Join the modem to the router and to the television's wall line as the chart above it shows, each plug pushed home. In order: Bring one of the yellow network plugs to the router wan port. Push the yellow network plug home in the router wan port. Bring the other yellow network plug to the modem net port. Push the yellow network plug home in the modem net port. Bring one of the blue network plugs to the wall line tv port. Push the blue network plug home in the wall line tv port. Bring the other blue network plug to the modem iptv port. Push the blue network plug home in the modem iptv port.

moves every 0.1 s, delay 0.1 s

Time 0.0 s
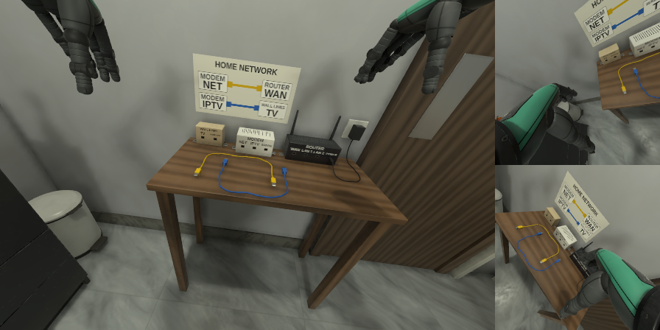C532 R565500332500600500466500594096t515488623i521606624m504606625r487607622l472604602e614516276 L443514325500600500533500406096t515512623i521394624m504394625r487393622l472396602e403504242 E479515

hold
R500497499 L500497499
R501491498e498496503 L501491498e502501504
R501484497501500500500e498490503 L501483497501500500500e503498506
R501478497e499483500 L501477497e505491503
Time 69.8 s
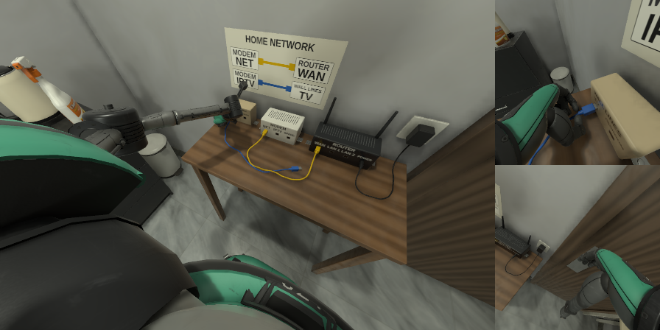C553 R635501276500600500548500588096t515488623i521606624m504606625r487607622l472604602e621521208 L476625408522589539587500451000t518465606i519444608m506456574r490460566l479461560e427559321 E529548

Lt500497500i500505499
Lt500497500
Lt500496500i500501500
Lt500499499i500503499
Lt500497497i501506497m500500498r500499498l500500498
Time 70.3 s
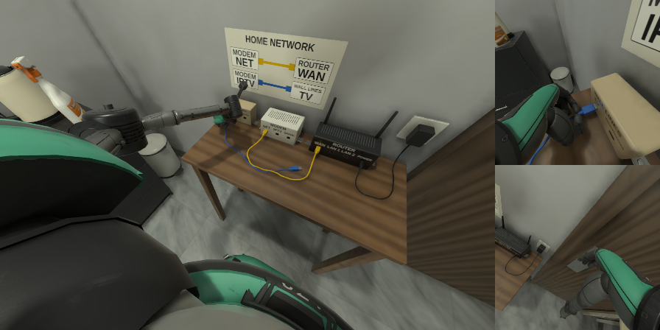C553 R635501276500600500548500588096t515488623i521606624m504606625r487607622l472604602e621521208 L476625408522589539587500451000t517463607i519446609m506457574r490460566l479461560e427559321 E529548

Lt500496497m500500497r500500497
L501500501m500500497l500500497
Li501506497m500500497r500500497
L502499502t501494497m500500497r500500497l500500498
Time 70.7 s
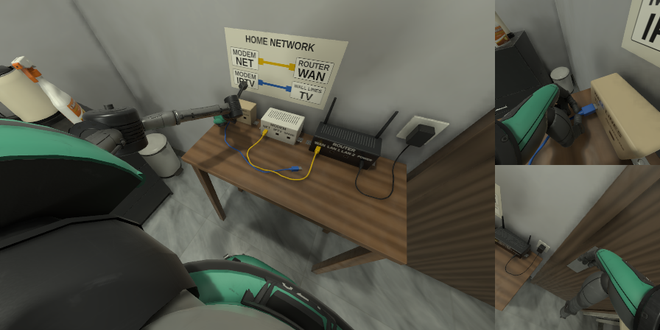C553 R635501276500600500548500588096t515488623i521606624m504606625r487607622l472604602e621521208 L476625408522589539587500451000t517464606i519447608m506456570r490460563l479460557e427559321 E529548

L503499504i502507496m500500497l500500498
L506499507t501493496i502508495m500500497r500499498l500499498
L508498510t501492496r500499498l500499498
L509498511t502491496i500510493m500499498r500499498l500499498
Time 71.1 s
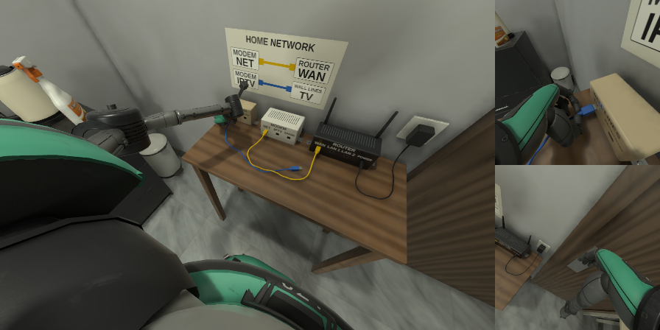C553 R635501276500600500548500588096t515488623i521606624m504606625r487607622l472604602e622521208 L476625410521590539587500451000t516464606i522446609m506456567r491459560l479460554e429559322 E529548

L511497511m500499498r499499498l500499498
L509498508
L506498506t504490496i502511493m500500498r500499498l500499498
L504499503
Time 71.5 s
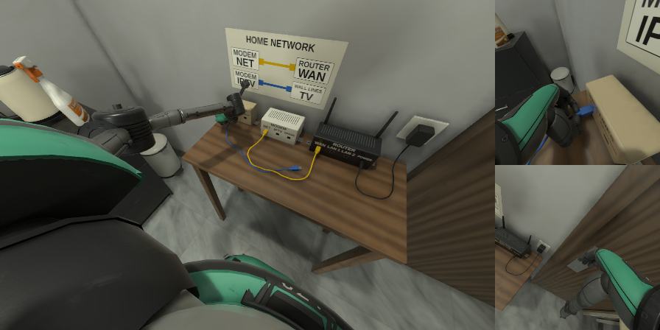C553 R635501276500600500548500588096t515488623i521606624m504606625r487607622l472604602e622521208 L477625411522590539587500451000t514463605i519446609m506455565r490458558l478458552e431559323 E529548

L502500500
L501500498m500499499r499499499
L500500497
L500500497
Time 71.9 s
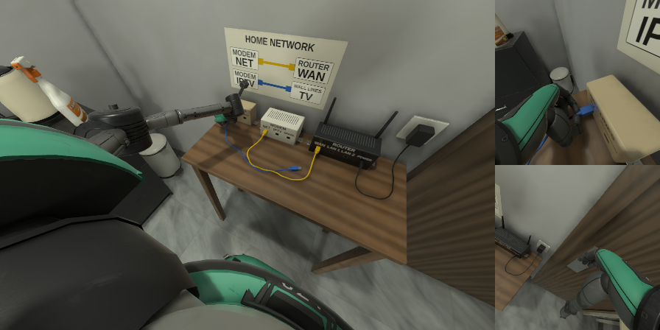C553 R635501276500600500548500588096t515488623i521606624m504606625r487607622l472604602e621521208 L476625410522589539587500451000t515463605i519446609m506455563r490457556l478458551e428559321 E529548

hold
hold
hold
Lt503493497i502508495m500501501
Lt502503500i500497498m500502503r500500502l500500502
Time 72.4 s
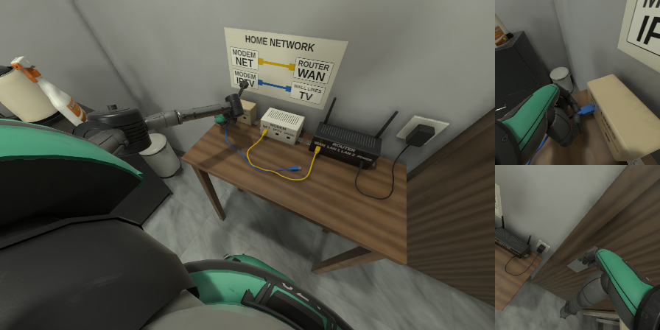C553 R635501276500600500548500588096t515488623i521606624m504606625r487607622l472604602e621521208 L476625410522589539587500451000t516463606i519446609m506455563r489457556l478458551e428559321 E529548

Lt501513501i498484499m500500507r501502506l501503505
Lt500517501i497481499m500501508r501502508l501503507
Li497483500m500501507
Lt500507500i499493500m500501505r500501504l500500504
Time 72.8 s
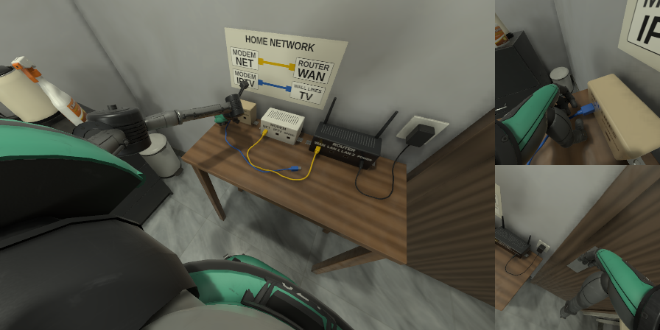C553 R635501276500600500548500588096t515488623i521606624m504606625r487607622l472604602e621521208 L477625410522589539587500451021t517478607i517428608m506457572r490459564l479461558e428559321 E529548

Li499498500
Lt500501500
L499499499
L499498498
L499495498
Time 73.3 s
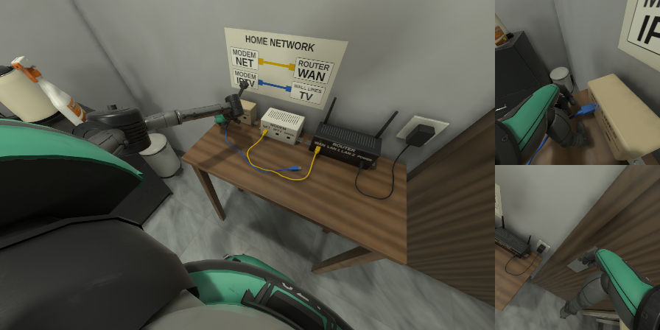C553 R635501276500600500548500588096t515488623i521606624m504606625r487607622l472604602e621521208 L476624409522589539587500451024t517480606i516426608m506457574r490460566l478461560e428559321 E529548

L498490497
L499485494500501500500
L500482489500502500500
L503481480500504500500
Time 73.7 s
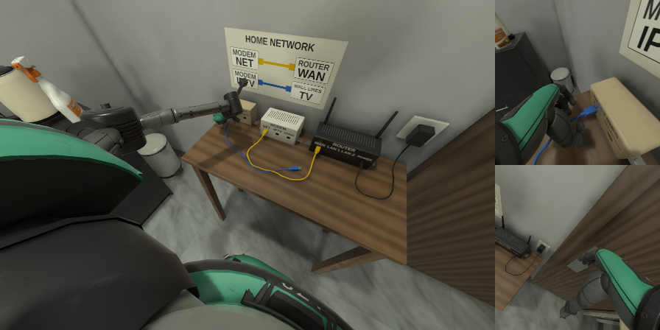C553 R635501276500600500548500588096t515488623i521606624m504606625r487607622l472604602e621521208 L476619406523589539586500450024t517480606i516426608m506457574r490460566l478461560e424557320 E529548

L507482470500507500500
L513486461500511500500e477489492
L520491455500514500500e480490492
L528494453500517500500e486494493
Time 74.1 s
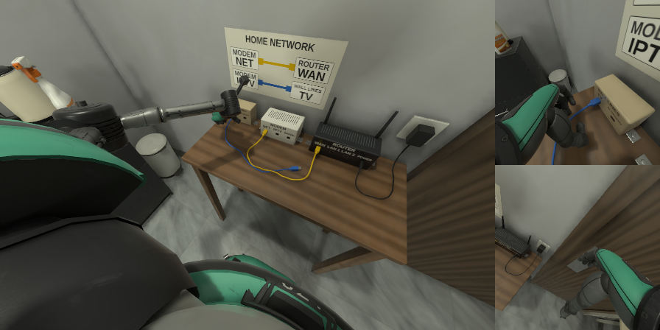C553 R635501276500600500548500588096t515488623i521606624m504606625r487607622l472604602e621521208 L480613394527589536580500440024t517480606i516426608m506457574r490460566l478461560e415553317 E529548

L535496455500518500500e492498496
L540498458499519500500
L545499462499520500500
L548500465499521500500
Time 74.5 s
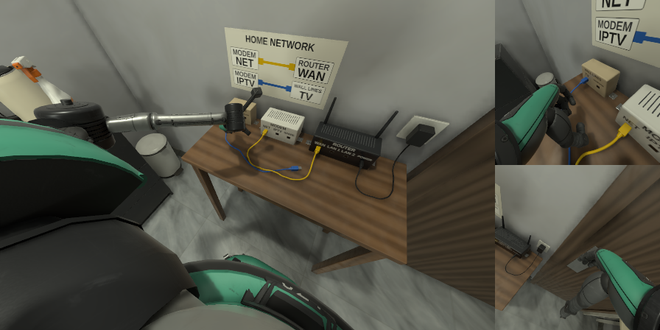C553 R635501276500600500548500588096t515488623i521606624m504606625r487607622l472604602e621521208 L495611375535589528562500421024t517480606i516426608m506457574r490460566l478461560e414553317 E529548

L548501466500521500500
L548502466500521500500e516507506
L547504465500521499500e518507506
L545507465500520499500e520509506
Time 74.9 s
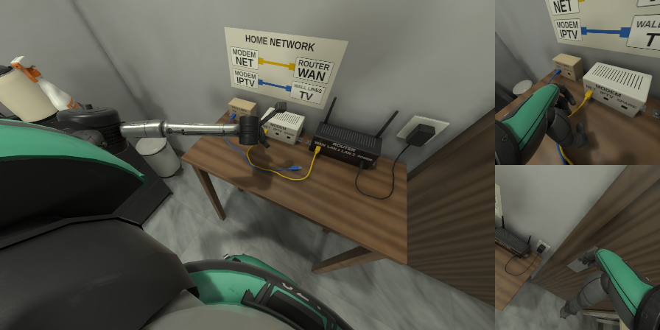C553 R635501276500600500548500588096t515488623i521606624m504606625r487607622l472604602e621521208 L516612360542589516535500406024t517480606i516426608m506457574r490460566l478461560e421557319 E529548

L542511464500519500500e521512504
L538514466500516500500e521513503
L531517469500513500500
L524518475499510500500
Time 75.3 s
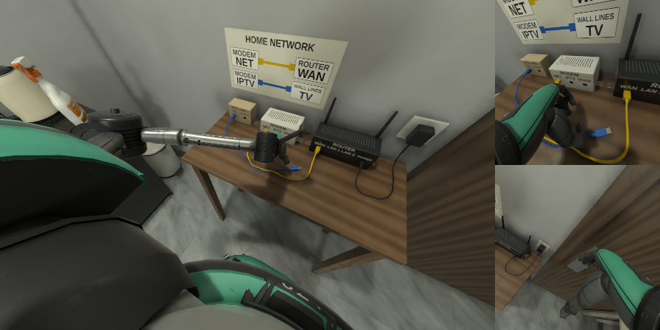C553 R635501276500600500548500588096t515488623i521606624m504606625r487607622l472604602e621521208 L533617345545589505510500401024t517480606i516426608m506457574r490460566l478461560e430563320 E529548

L516516483499506499500
L510513490500503499500
L505509495
L502505497
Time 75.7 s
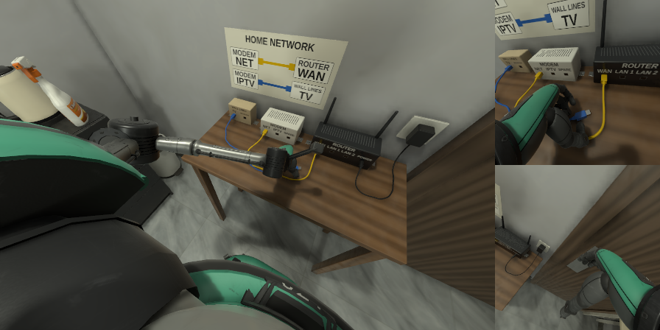C553 R635501276500600500548500588096t515488623i521606624m504606625r487607622l472604602e621521208 L539624338545589501502500400024t517480606i516426608m506457574r490460566l478461560e434567320 E529548

L500502499
hold
hold
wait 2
L499501502t500495500i500505500
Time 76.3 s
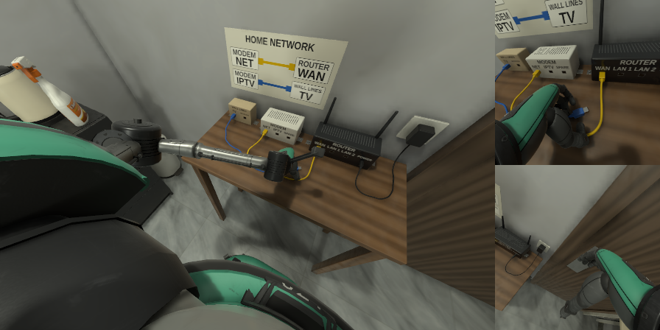C553 R635501276500600500548500588096t515488623i521606624m504606625r487607622l472604602e621521208 L539625337545589501502500400024t517480606i516426608m506457574r490460566l478461560e434567319 E529548

L498504504
L498507506i501505500
L497509507i501505500
L498510505t501498500i501505500
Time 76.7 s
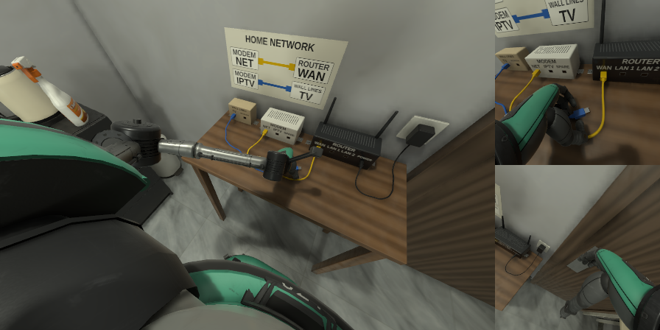C553 R635501276500600500548500588096t515488623i521606624m504606625r487607622l472604602e621521208 L539627339546589501502500400016t517475606i517431608m506457574r490460566l478461560e433567319 E529548

L499510502i500505500
L500508500t500497500i500505500
L500505500t500497500i500505500e501499501
L500502500t500496500i501505500
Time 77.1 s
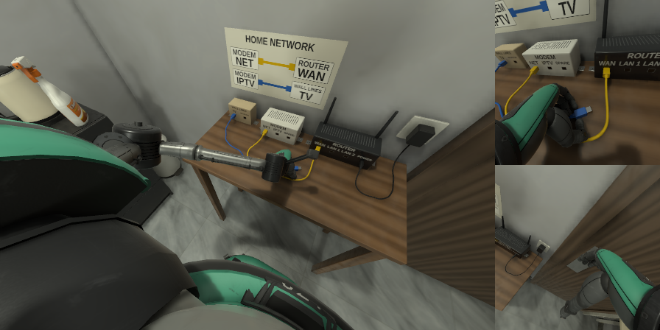C553 R635501276500600500548500588096t515488623i521606624m504606625r487607622l472604602e621521208 L538631340545589501502500400011t517473607i518437608m506457574r490460566l478461560e434568319 E529548

Lt500496500i501505500
Lt500496500i501505500
Lt500501499i500501499
Lt500499499i500503498m500500499r500499499l501500499
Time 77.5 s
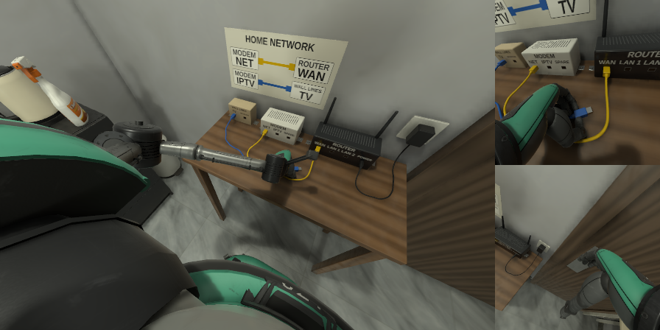C553 R635501276500600500548500588096t515488623i521606624m504606625r487607622l472604602e621521208 L538631340546589501502500400005t517469607i519442609m506457574r490460566l478461560e434568319 E529548

Lt501496498i501504497m500500497r500500497l501500497
Lt501494498i501505498
Lm500500497r500500497l501500497
L500497500m500500497r500500497l500500498
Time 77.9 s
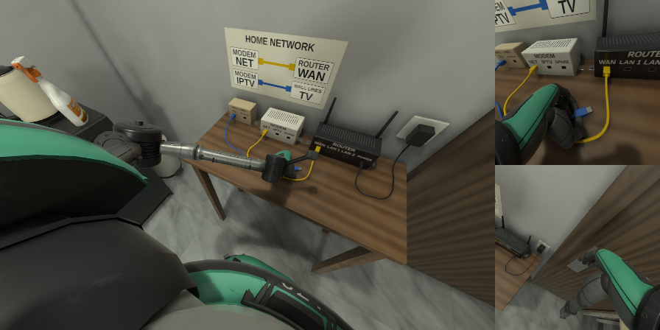C553 R635501276500600500548500588096t515488623i521606624m504606625r487607622l472604602e621521208 L538631340545589501502500400004t518468606i519441608m506457572r490460563l479461557e434568319 E529548

L500494500i501506497m500500497r500500497l500500498
L498488501498497501500m500500497r500500497l500500498
L496482504496492502500
L493478508494485502500m500500497r500499497l500499498
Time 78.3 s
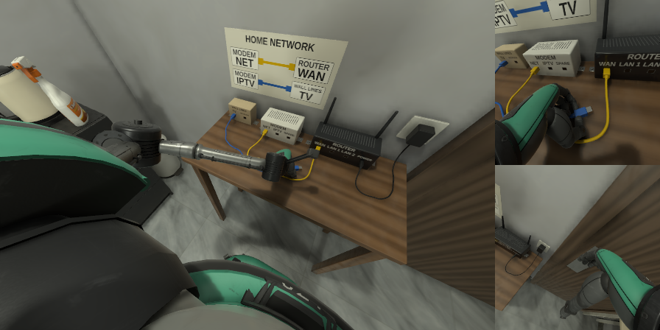C553 R635501276500600500548500588096t515488623i521606624m504606625r487607622l472604602e621521208 L538627340545589501505498400004t518468607i519441608m506457568r491460560l479461554e434567320 E529548

L490478511492478502500
L486481514492471502500m500500497l500499498e515498505
L483486517493466502500r499499499e518500504
L481492520497463502500e520504502
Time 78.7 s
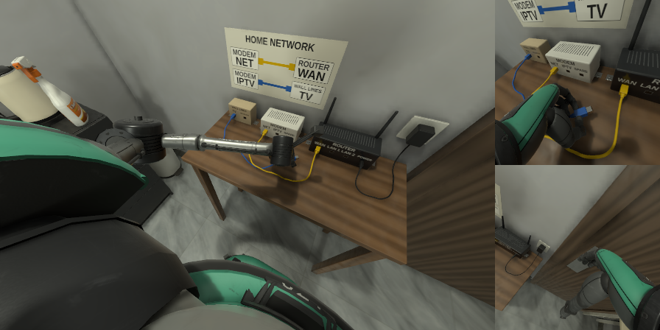C553 R635501276500600500548500588096t515488623i521606624m504606625r487607622l472604602e621521208 L533619346541591506539488409004t518468607i519441608m507457565r491459557l479459552e438566321 E529548

L480497522502463502500m500499499r499499499l500499499e521507499
L480501523507466503500e520507498
L481504524509471503500e519506498
L484508524508478503500m500499499r500498499
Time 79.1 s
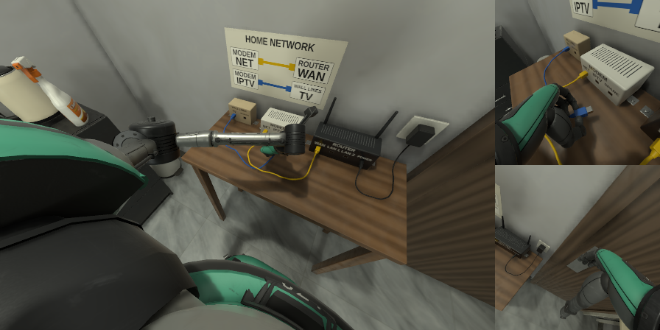C553 R635501276500600500548500588096t515488623i521606624m504606625r487607622l472604602e621521208 L524618356530591528578493438004t518468607i519441609m506456564r490458556l478458551e446569321 E529548

L488510524506485503500
L493510520504492502500
L497509514
L499506509
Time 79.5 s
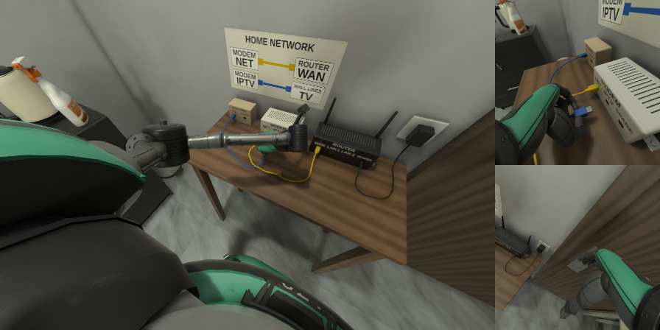C553 R635501276500600500548500588096t515488623i521606624m504606625r487607622l472604602e621521208 L520623366521589540589500454005t518468607i519441609m506455563r490457556l478458551e450570320 E529548

L499503505
hold
hold
hold
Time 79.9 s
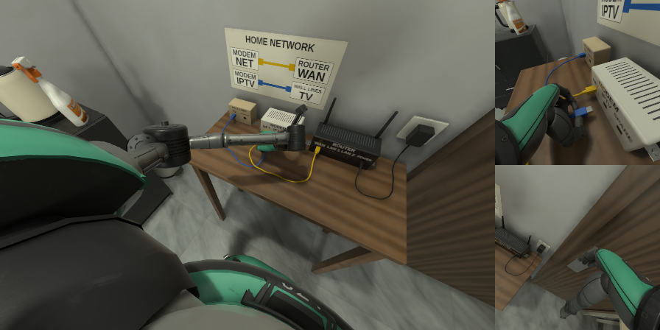C553 R635501276500600500548500588096t515488623i521606624m504606625r487607622l472604602e621521208 L519624368521589540589500454005t518468607i519441609m506455563r490457556l478458551e450570320 E529548

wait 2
L502500503
L504500506
L505499508500500501500
L505499509501501501500
L505499508
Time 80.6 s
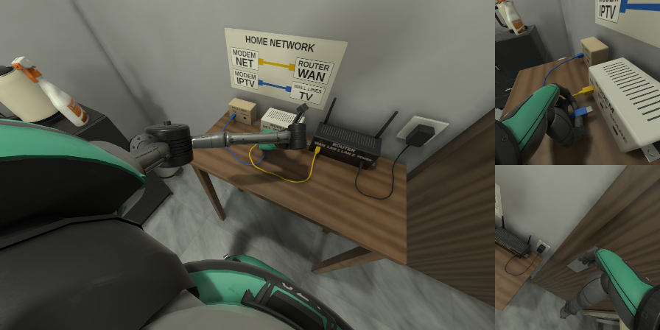C553 R635501276500600500548500588096t515488623i521606624m504606625r487607622l472604602e621521208 L521624371520589540588501453005t518468607i519441609m506455563r490457556l478458551e453570320 E529548

L503500505
L501500503
hold
hold
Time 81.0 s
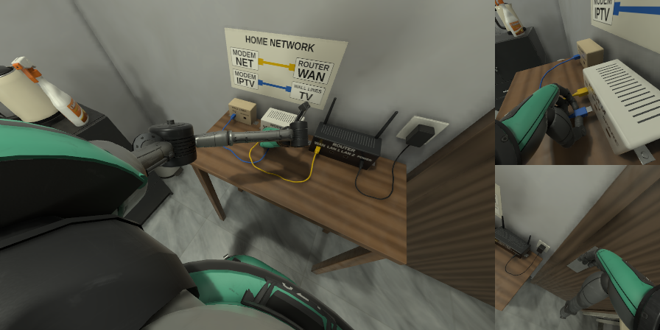C553 R635501276500600500548500588096t515488623i521606624m504606625r487607622l472604602e621521208 L522624373521589541588501453005t518468607i519441609m506455563r490457556l478458551e454570320 E529548

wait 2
L501499502
L502499504
L503499504
L502499503
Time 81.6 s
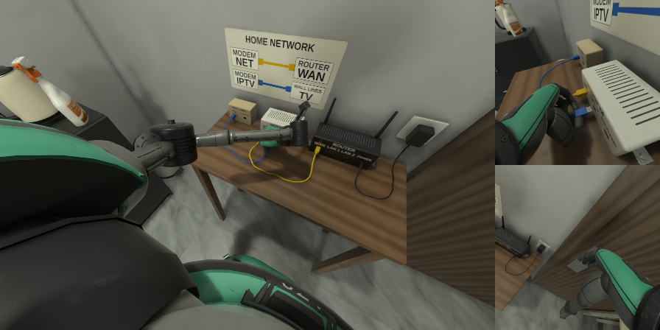C553 R635501276500600500548500588096t515488623i521606624m504606625r487607622l472604602e621521208 L523624374521589541588501453005t518468607i519441609m506455563r490457556l478458551e455569320 E529548

L501499503
hold
L501500501
L502500501
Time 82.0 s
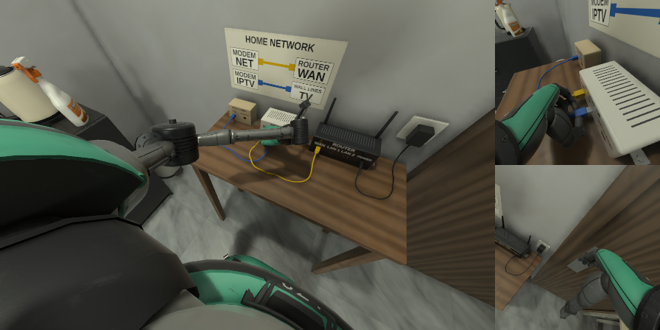C553 R635501276500600500548500588096t515488623i521606624m504606625r487607622l472604602e621521208 L523624375521589541588501453005t518468607i519441609m506455563r490457556l478458551e455569320 E529548

L502499502
L501499502
hold
hold
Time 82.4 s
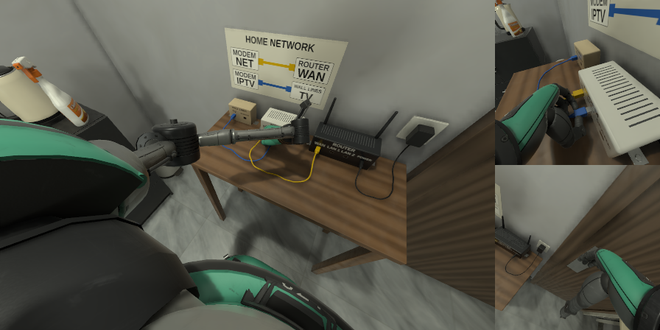C553 R635501276500600500548500588096t515488623i521606624m504606625r487607622l472604602e621521208 L524624375521589541588501453005t518467606i519441609m506455563r490457556l478458551e456569321 E529548

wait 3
L501500502t501493496i502511494m500500501r500501501l500500501
L501500503t501487493i503516490m500500502
L502500504t501484491i503519488m500500501r500500501
L503500504t502483490i503520487l501500500
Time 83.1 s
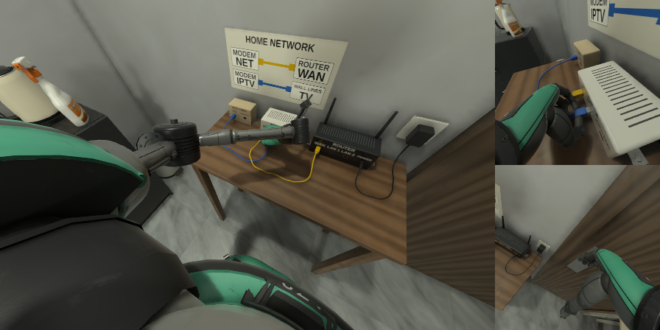C553 R635501276500600500548500588096t515488623i521606624m504606625r487607622l472604602e621521208 L524624376521589541588501453004t517467606i519441608m506455564r490458557l478458552e457569321 E529548

L503500505m500500499r500499499
L503500505l500500499
hold
hold
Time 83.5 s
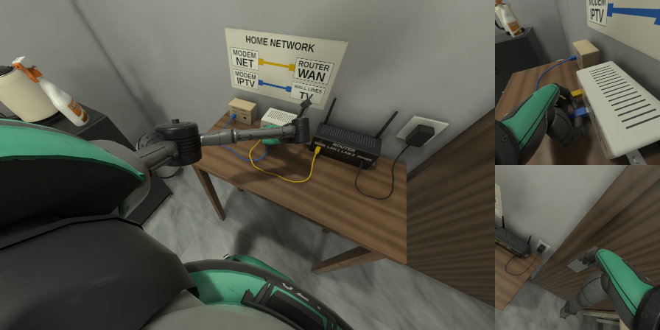C553 R635501276500600500548500588096t515488623i521606624m504606625r487607622l472604602e621521208 L524624377520589541588501453004t517467606i519441609m506455563r490457556l478458551e458569321 E529548

hold
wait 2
L502500502t501491495i501511494
L501500500t500500499i500501500
L500500499t500501500i500499500
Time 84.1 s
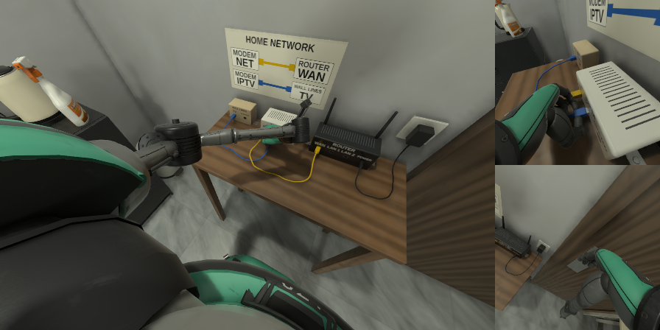C553 R635501276500600500548500588096t515488623i521606624m504606625r487607622l472604602e621521208 L525624377521589541588501453004t517467606i518441609m506455563r490457556l478458551e457569321 E529548

L499500498t500502500i500498500e498497502
L497500494t500503501i500498500
L495500491499501500500t500504501i500498500
L494501489499502500500t500502500i501497500
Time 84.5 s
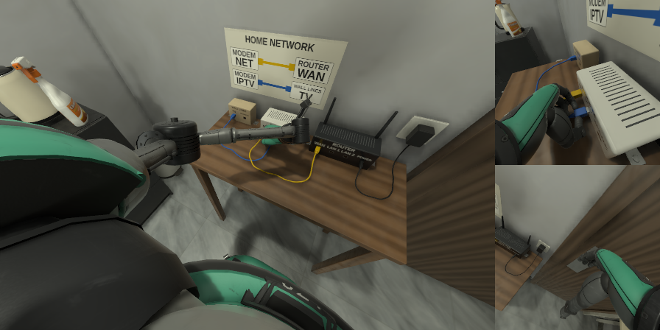C553 R635501276500600500548500588096t515488623i521606624m504606625r487607622l472604602e621521208 L523624374521589540588501453009t517471607i518438609m506455563r490457556l478458551e455569321 E529548

L495501491499502499500t500500499i500497499m500500502r500501501l500501501
L497501495m500501505r500500503l500500503
L499500498500501500500i499500499m500500506r500501505l501502505
Lm500500506r500503505l501501503
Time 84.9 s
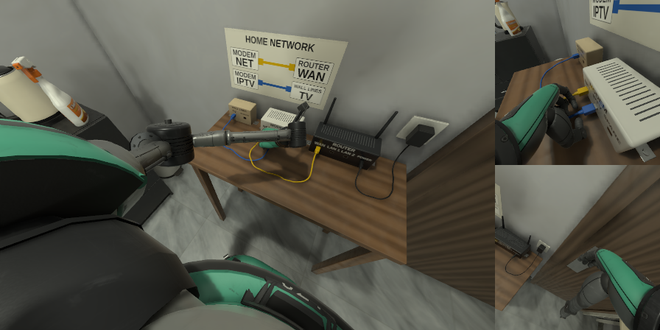C553 R635501276500600500548500588096t515488623i521606624m504606625r487607622l472604602e621521208 L522624372523589539587500451010t517471606i518435608m506456567r490457558l478459553e452569321 E529548

L500500500t501500500m500500505r500502505l501502505
Lm500501504r500501505
Lm500501503
Lt500497500i500503500l500500502
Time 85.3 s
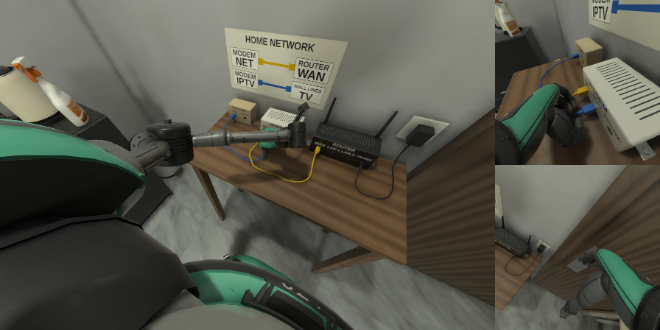C553 R635501276500600500548500588096t515488623i521606624m504606625r487607622l472604602e621521208 L522624372522589539587500450010t518471606i518436608m506456573r490460565l478461558e452569321 E529548

Lt500495500i501505500r500500501
hold
Li501505500
Lt500498500i500505500
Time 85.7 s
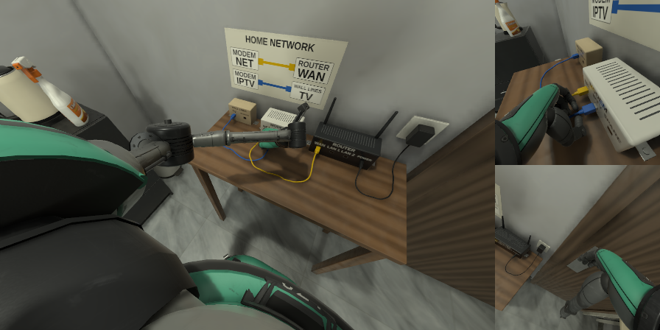C553 R635501276500600500548500588096t515488623i521606624m504606625r487607622l472604602e621521208 L522624372522589539587500450003t518466606i519440608m506457574r490460566l478461560e452569321 E529548

Li500505500
Lt500498500i500505500
Lt500497500i501505500
Lt500497500i500501500
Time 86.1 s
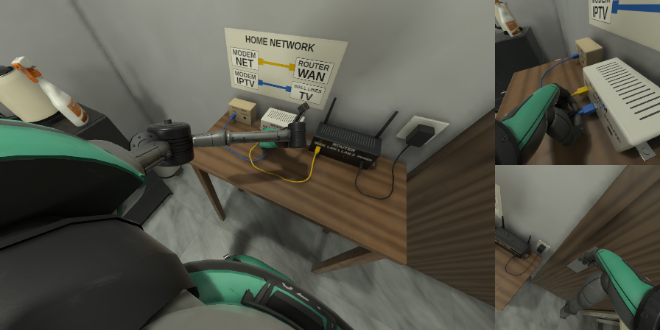C553 R635501276500600500548500588096t515488623i521606624m504606625r487607622l472604602e621521208 L522624372522589539587500450000t518464606i519446608m507457574r490460566l478461560e452569321 E529548

Lt500497500i500499499
Lt500499499i500504498
Lt500496497i501508496m500500498r500500498l501500498
Lt501493495i502511495m500500497r500500497
